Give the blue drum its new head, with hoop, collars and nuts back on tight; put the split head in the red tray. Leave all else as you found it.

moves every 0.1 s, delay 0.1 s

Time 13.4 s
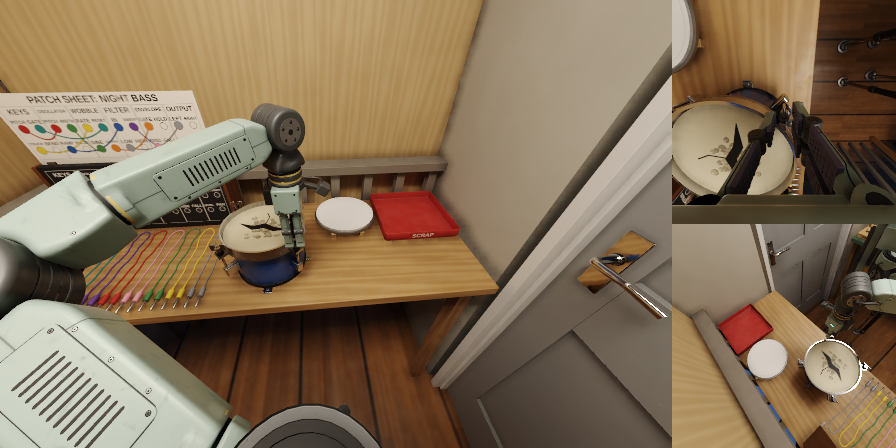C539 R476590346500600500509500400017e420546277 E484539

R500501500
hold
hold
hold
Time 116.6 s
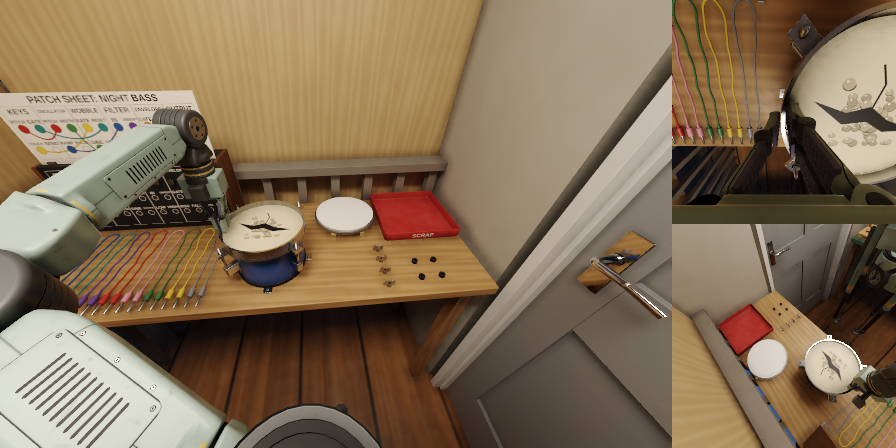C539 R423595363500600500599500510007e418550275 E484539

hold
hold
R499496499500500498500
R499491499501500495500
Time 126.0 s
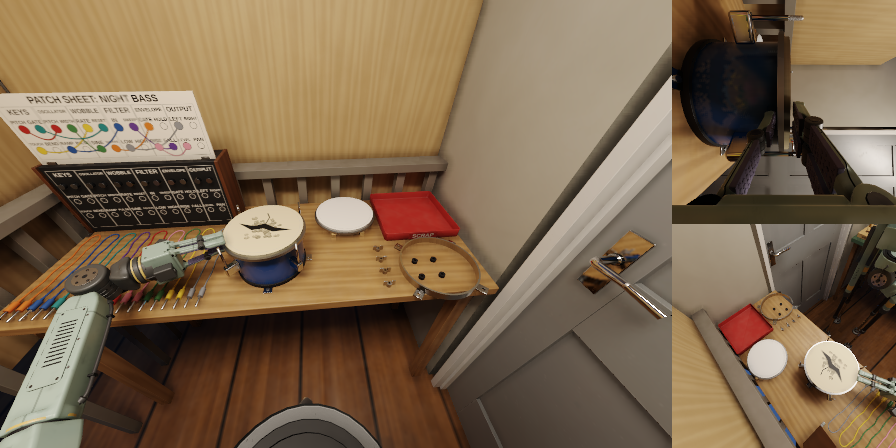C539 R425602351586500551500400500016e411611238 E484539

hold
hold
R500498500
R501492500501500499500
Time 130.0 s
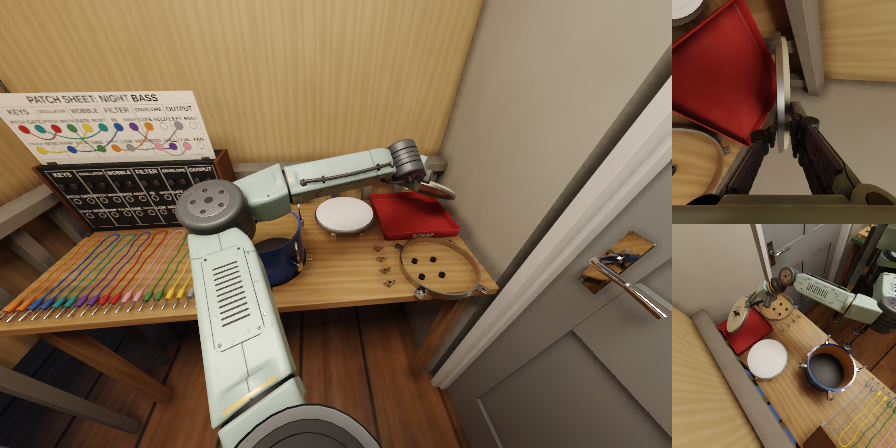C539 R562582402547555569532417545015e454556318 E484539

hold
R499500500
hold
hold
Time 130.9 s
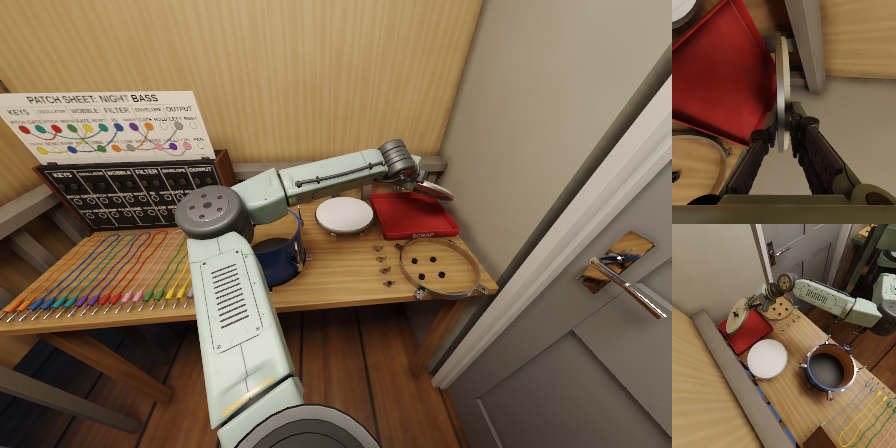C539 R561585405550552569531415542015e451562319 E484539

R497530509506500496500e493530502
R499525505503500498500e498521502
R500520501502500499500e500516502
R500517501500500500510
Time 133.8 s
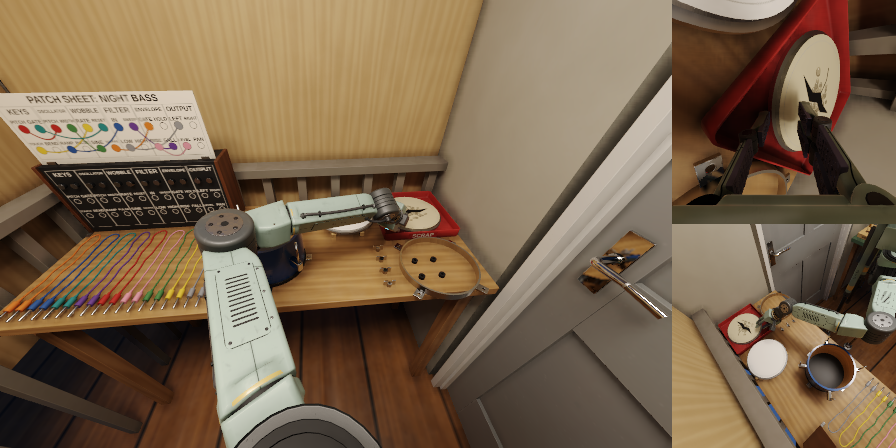C539 R554623400542569558541428556036e450570319 E484539

R488471484500499501500e487478488
R481466481500495501500e484474484
R475469480501489501494e484473482
R467478480503482501500
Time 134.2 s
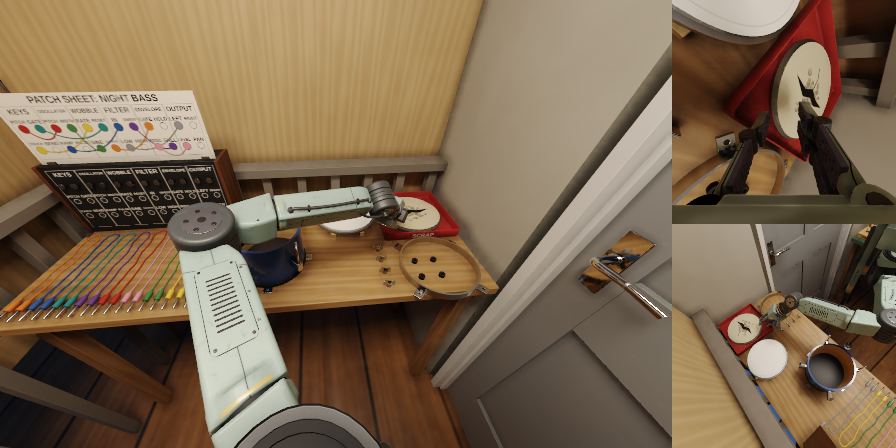C539 R549612393539569561538428558036e444561313 E484539

R463487481505477502500
R461493483506474501500
R460494483509473499500
R460495483511474498500e493494492
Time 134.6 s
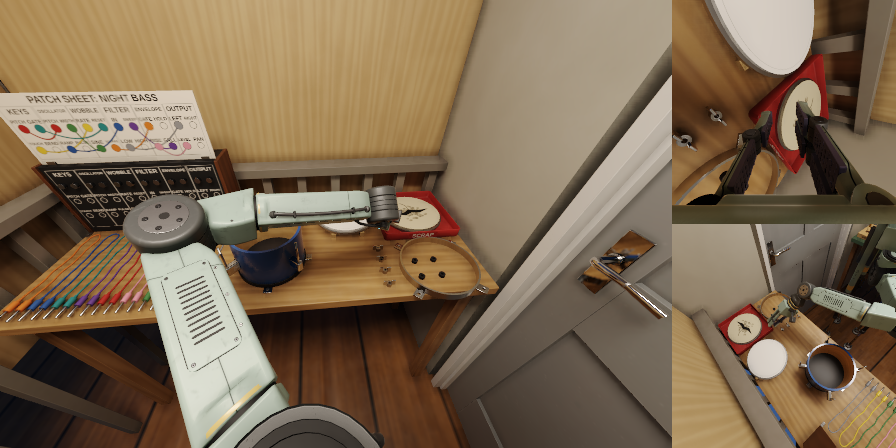C539 R533606385516565575520424562030e439556308 E484539

R461497484513476498500e494496494
R463504487516479497500e495506498
R466515491520483497500e494519502
R476529498520491498500e498528507
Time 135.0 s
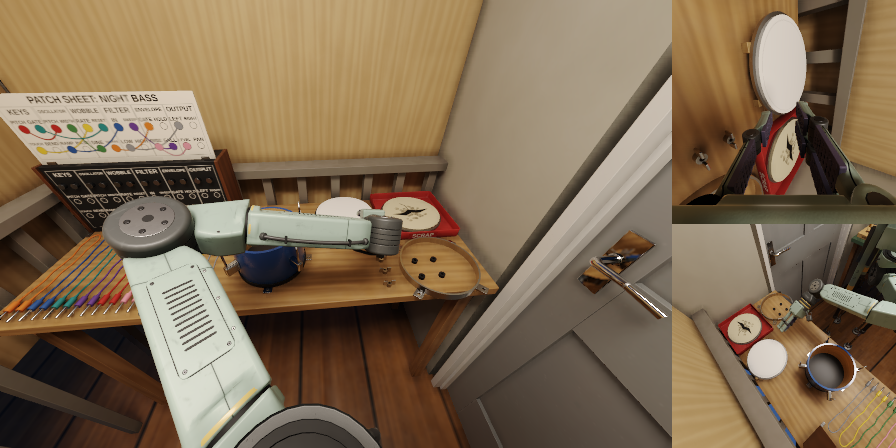C539 R516608379491544589497410544030e436559306 E484539

R486538503518498500500
R494534504513501501500
R497525502509502501500
R499512501
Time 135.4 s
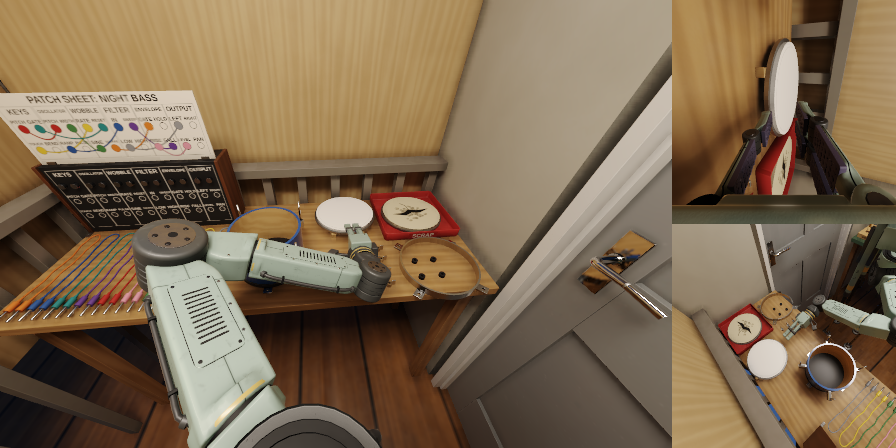C539 R513620380490527596497404527030e436570309 E484539

hold
hold
hold
R499504504501500500500
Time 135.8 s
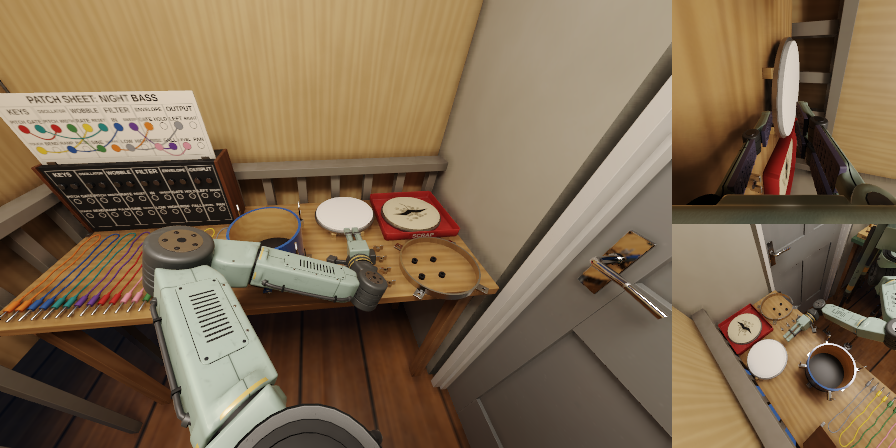C539 R512622380491524597498403524030e436571309 E484539

R499508509502500500500
R498511513503500501500e505507505
R498511515e506506505
R498507515501500500500e504505503
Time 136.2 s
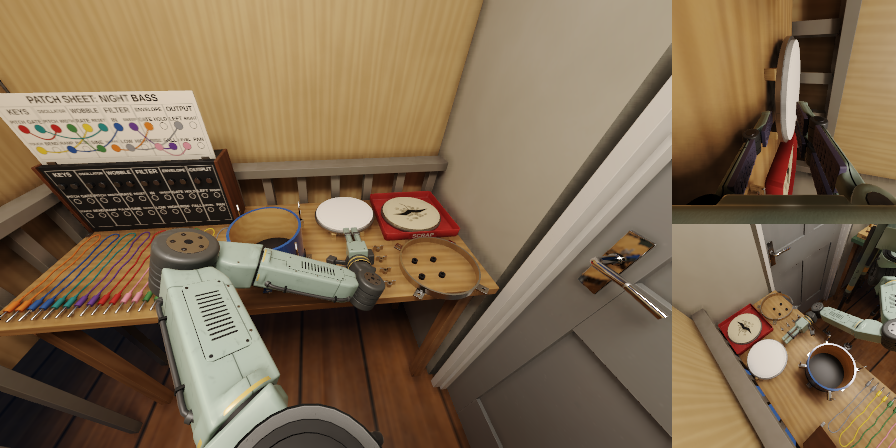C539 R512626385490521597498402521030e437574310 E484539

R499503513e503501502
R499500511
R499500509500500500500
R499500506
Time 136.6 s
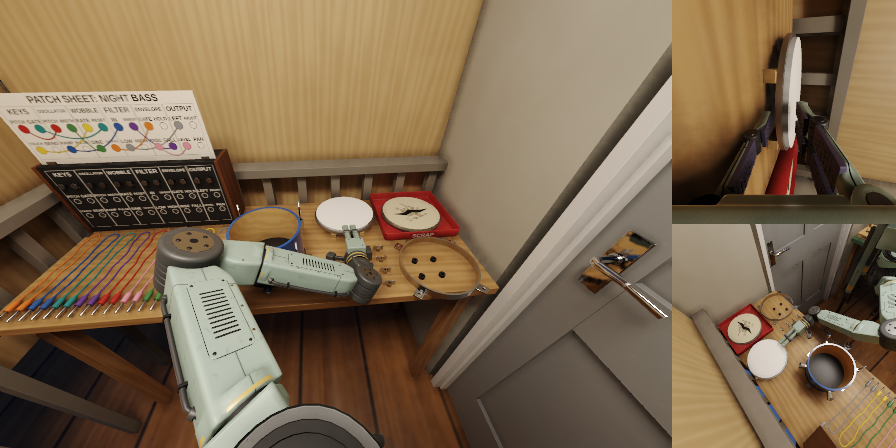C539 R511626390490521597498402521030e438574311 E484539

R500500502
hold
hold
R500503500500500500470
R500505499
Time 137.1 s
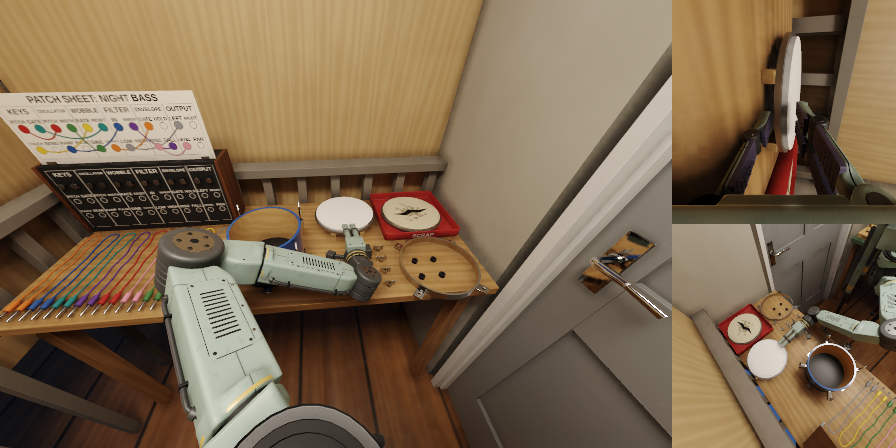C539 R511626390490521597498402521030e438574311 E484539

hold
hold
hold
R500500500
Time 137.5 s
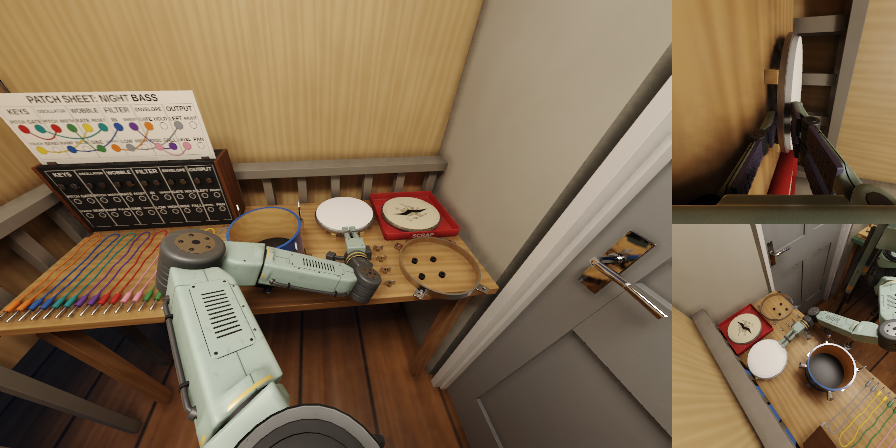C539 R511627390490520597498402520017e438575311 E484539

R500494500500500500500
R500484499501500500500
R501473499
R503466498501502500500e496477493
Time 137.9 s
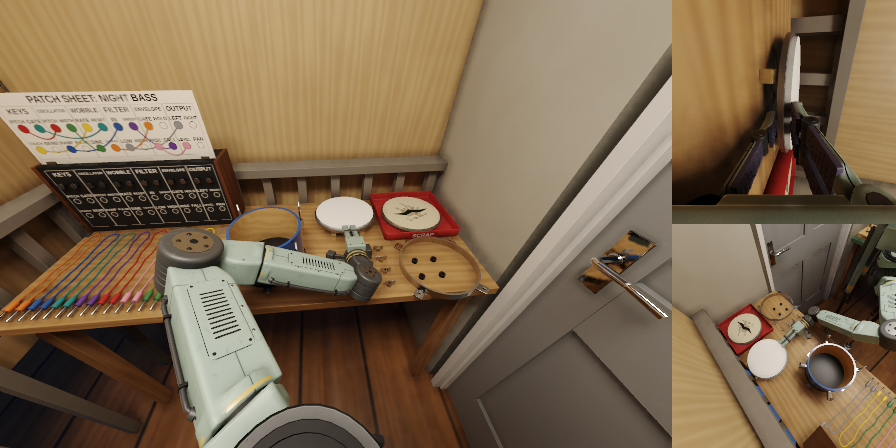C539 R511621390490520598498402520016e437572310 E484539

R509459494500506500500e496468489
R514454490499510500500e492462482
R518449488499513500500e487465476
R517448488501515499500e478483471
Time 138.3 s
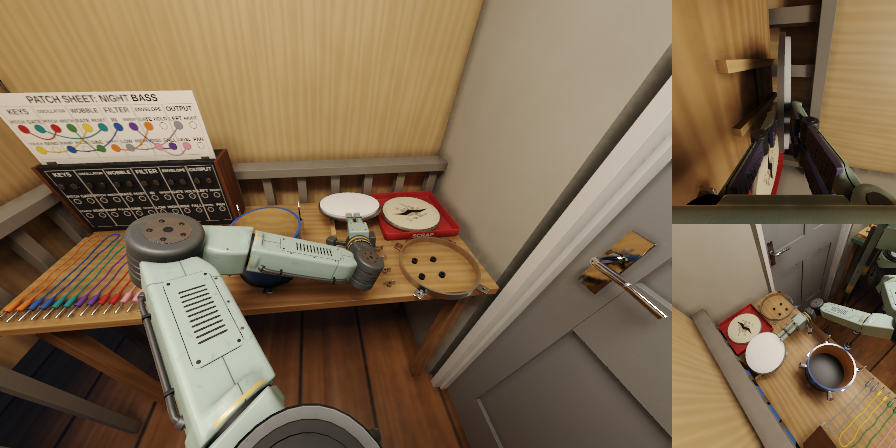C539 R515606387500521598500402521015e434558303 E484539

R511452492505516498500e473496468
R503459496509516497500
R498464500512516496500
R495468501513515495500
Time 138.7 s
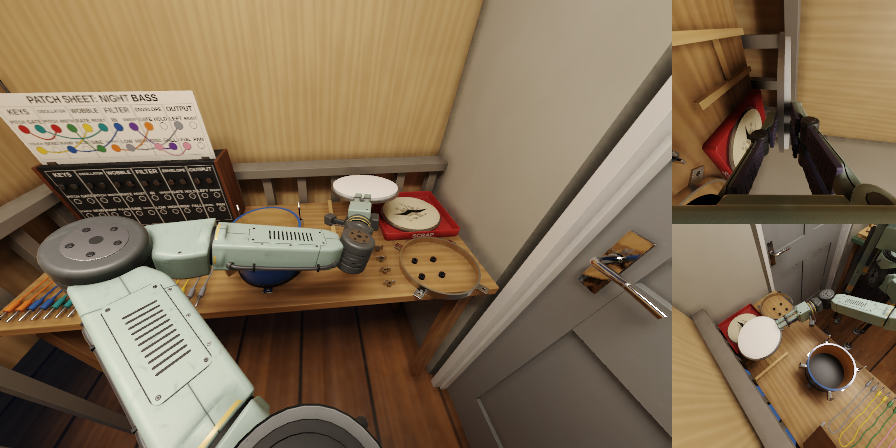C539 R519587384522514597501401514015e423557290 E484539

R491471501513513495500
R487472500514512495500
R481474497514512495500
R473476494513512496500
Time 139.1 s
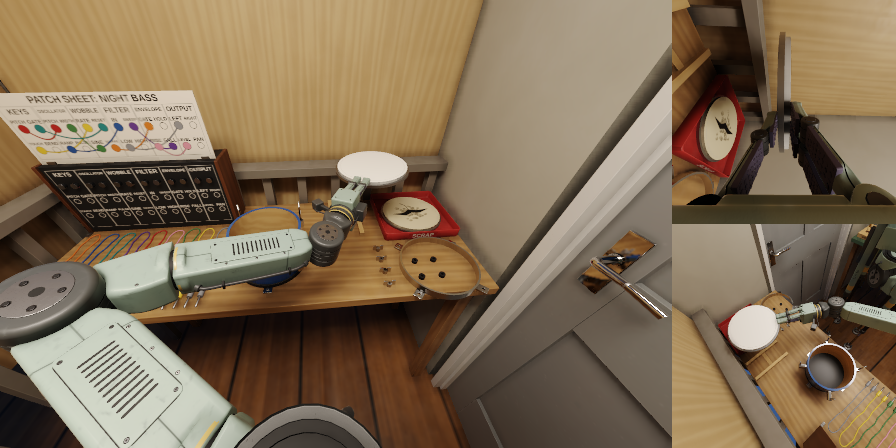C539 R515575384541494591496400495015e413572278 E484539

R460483489509512498500
R449490484505512500500
R441499480500511502500
R439506478497510504500
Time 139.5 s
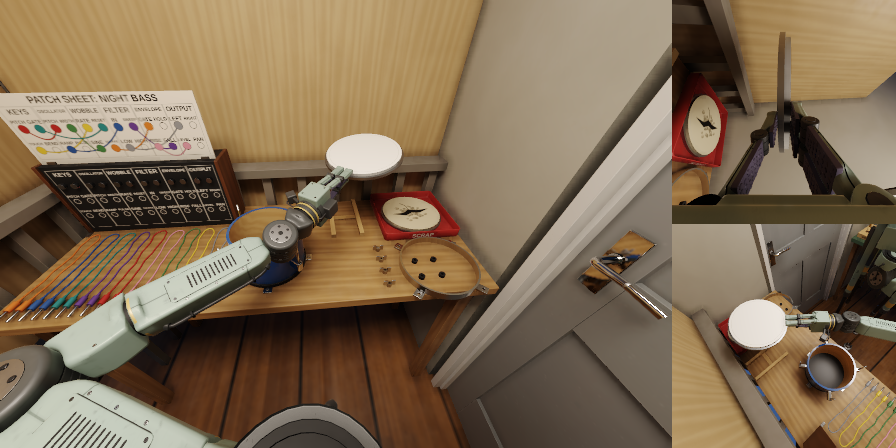C539 R495569377557485581493401487015e407588255 E484539

R440508478496510504500
R439509478495510504500e501520459
R438509478495510503500e503519468
R438509478496510503500e503513477
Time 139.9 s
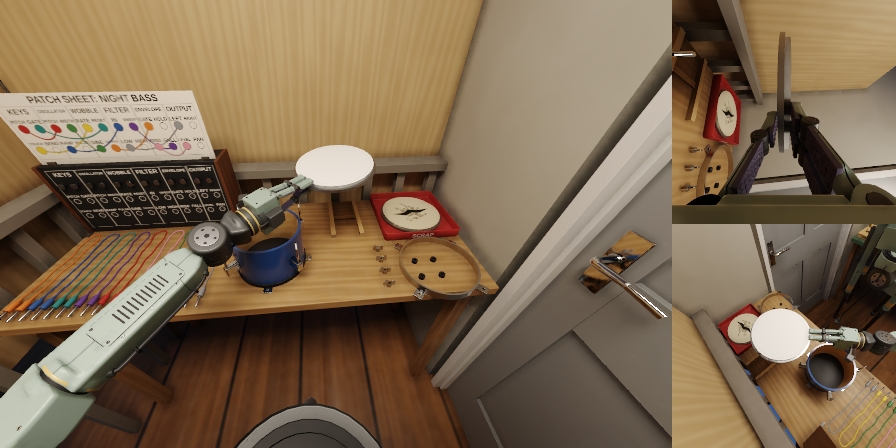C539 R473572369567493574497400493015e407595237 E484539

R440508479497510502500e502508486
R440508479497511501500
R439508478498511501500
R439508478498511501500
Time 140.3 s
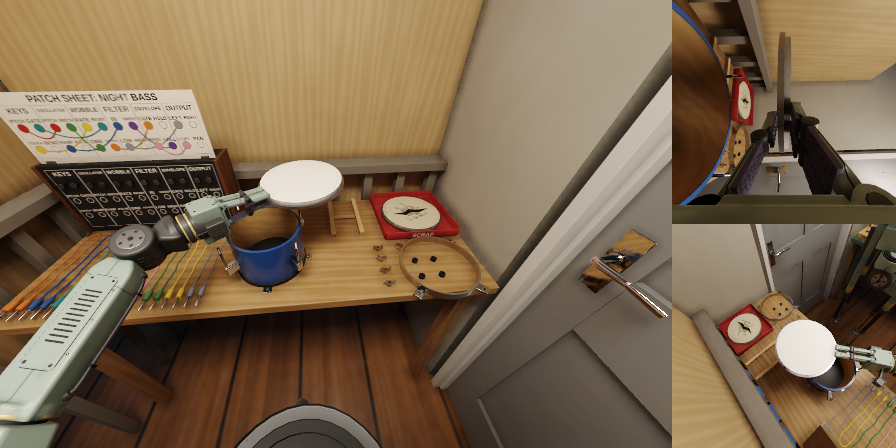C539 R448575359578498563500400498015e408597233 E484539

R446513481498510500500
R455519485499509500500
R472529491
R487535497500503500500
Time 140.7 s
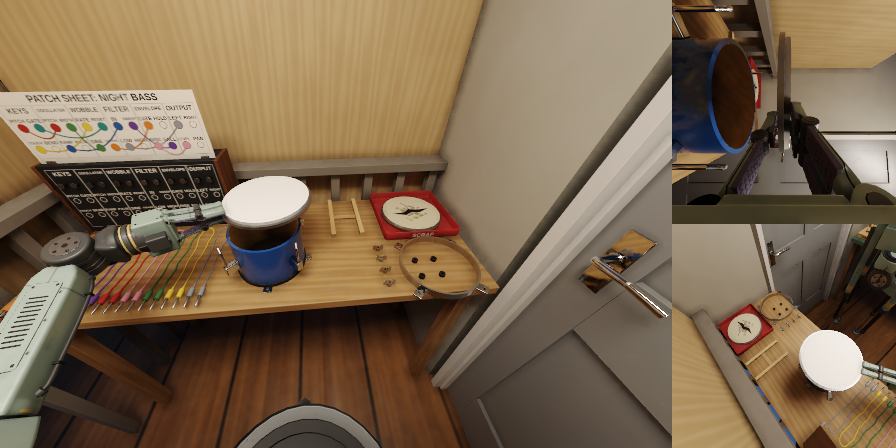C539 R427582351585500552501400499015e408599237 E484539

R497533500
R500524501
R501512501
R500504501
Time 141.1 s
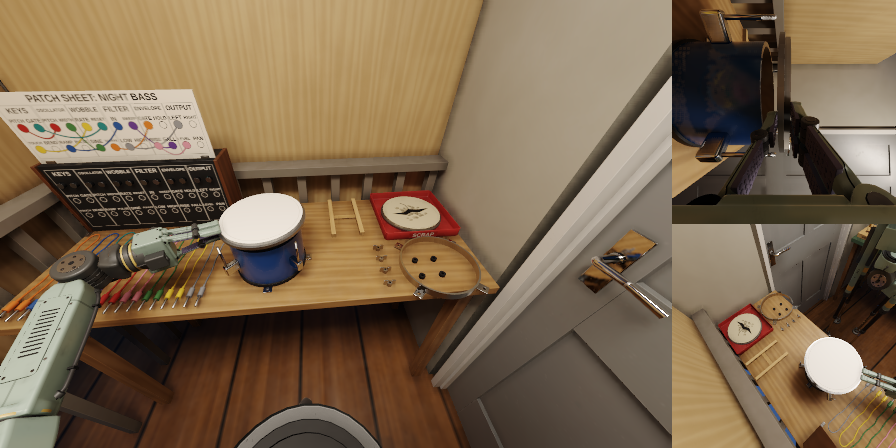C539 R425594351586500551501400500015e409604237 E484539

hold
hold
R500505500e500497498
R500510500499500500500e501500498
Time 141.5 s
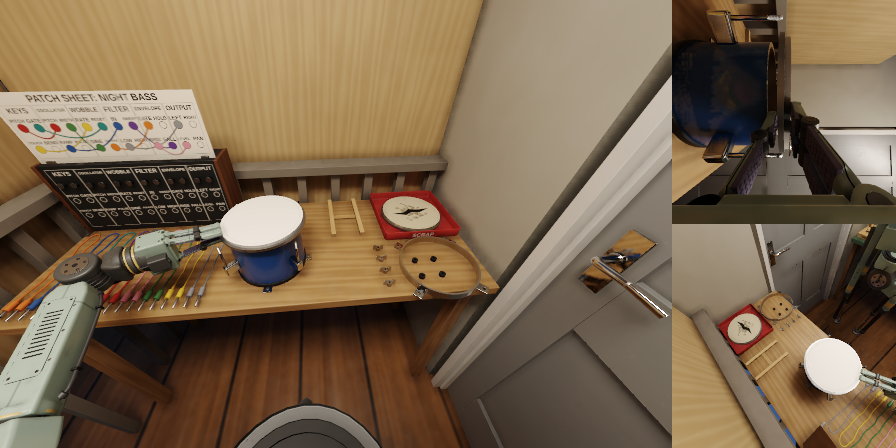C539 R425595351586501551501400500015e409604238 E484539

R500513500
R500512500
R500511500
R500509500
